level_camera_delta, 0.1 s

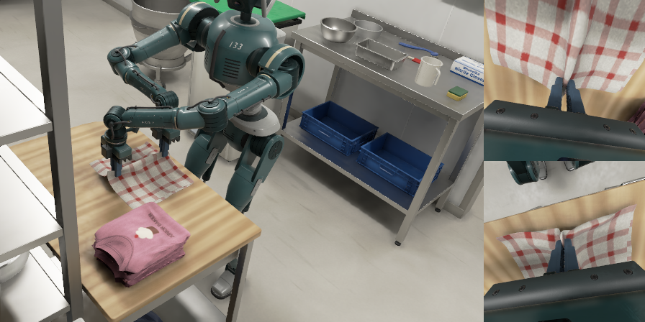R -134 1033 1439, -1 100 -1, 69 0 -73, 3. L -273 1032 1301, 0 100 1, 69 1 -72, 10. Base. Camera 1892, 8 58 81, 99 -14 0

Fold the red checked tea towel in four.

R500481500500500500498 L500481499500500500496
